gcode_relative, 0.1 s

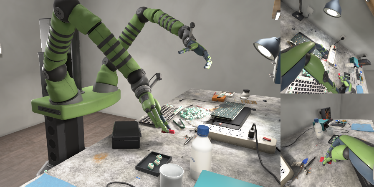R 723 -291 45, 59 13 -80, 27 -96 4, 0, tips 17 34 146, 15 60 143, 6 34 76. L 710 33 279, 3 -91 -42, -87 -23 43, 118, tips 15 27 141, 23 -110 144, 6 -110 144. Camera 1005 -985 345, -48 85 -22, 87 50 1

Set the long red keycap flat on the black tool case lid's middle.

T1 G91 G1 X-7.5 Y-4.0 Z8.1 A0.0 B0.0 C-0.2 S0.0
